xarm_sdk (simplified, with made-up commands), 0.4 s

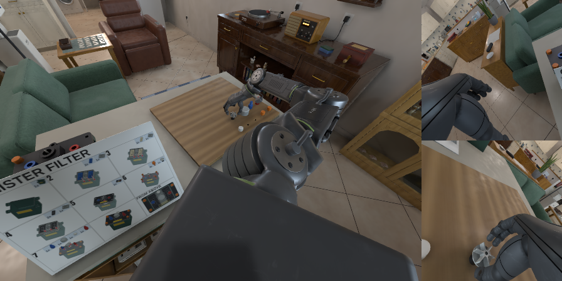R 254 -649 880, 0 0 -100, 93 37 0, 42, tips 13 12 105, 20 67 105, 5 67 105, -8 34 56, -18 33 50. L 514 242 1244, 0 0 -100, -100 0 0, 81, tips 13 10 103, 18 -89 104, 3 -90 105, -11 -90 102, -24 -88 86. Base. Head -63 52. Camera 86 -69 1404, 28 -55 -78, -89 -45 0
right.set_servo_cartesian([253.5, -649.2, 880.4, 179.9, -0.1, 112.0])
right.set_gripper_position(444)
right.move_thumb(12.5, 11.8, 104.8)
right.move_index(19.7, 66.6, 105.0)
right.move_middle(5.0, 66.6, 105.5)
right.move_ring(-8.3, 33.6, 55.7)
right.move_little(-18.2, 33.0, 49.8)
left.set_servo_cartesian([514.4, 241.6, 1243.9, 179.9, 0.1, -90.0])
left.set_gripper_position(850)
left.move_thumb(12.7, 10.3, 103.3)
left.move_index(17.8, -89.0, 104.3)
left.move_middle(3.3, -89.5, 105.2)
left.move_ring(-10.6, -90.1, 102.1)
left.move_little(-23.7, -87.9, 85.7)
base.move(0.0, 0.0, 0.0)
head.move(-63.1, 51.6)

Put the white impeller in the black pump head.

right.set_servo_cartesian([253.2, -649.1, 880.1, 180.0, 0.1, 112.0])
right.set_gripper_position(335)
right.move_thumb(12.5, 16.9, 104.8)
right.move_index(19.7, 61.6, 105.0)
right.move_middle(5.0, 61.6, 105.4)
right.move_little(-17.9, 33.0, 49.1)
left.set_servo_cartesian([514.3, 241.8, 1243.8, 179.9, 0.0, -90.0])
head.move(-63.0, 51.6)
